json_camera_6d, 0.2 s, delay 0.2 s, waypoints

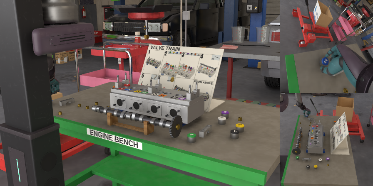R -454 35 1674, 3 96 27, -15 -26 95, 24, tips 15 19 124, 15 73 125, 6 43 73, -10 41 65, -21 39 59. Base. Camera 499, -3 -96 -27
{"arm": {"position": [-0.454, 0.035, 1.674], "rotation": [-0.988, 0.068, -0.140, -0.152, -0.258, 0.954], "gripper": 0.024, "thumb": [0.015, 0.019, 0.124], "index": [0.015, 0.073, 0.125], "middle": [0.006, 0.043, 0.073], "ring": [-0.010, 0.041, 0.065], "little": [-0.021, 0.039, 0.059]}, "base": [0.000, 0.000, 0.000]}

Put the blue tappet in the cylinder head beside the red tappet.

{"arm": {"position": [-0.454, 0.035, 1.674], "rotation": [-0.989, 0.071, -0.132, -0.146, -0.261, 0.954], "gripper": 0.014, "thumb": [0.015, 0.025, 0.124], "index": [0.015, 0.068, 0.125], "middle": [0.006, 0.043, 0.074], "ring": [-0.010, 0.041, 0.065], "little": [-0.021, 0.039, 0.060]}, "base": [0.000, 0.000, 0.000]}
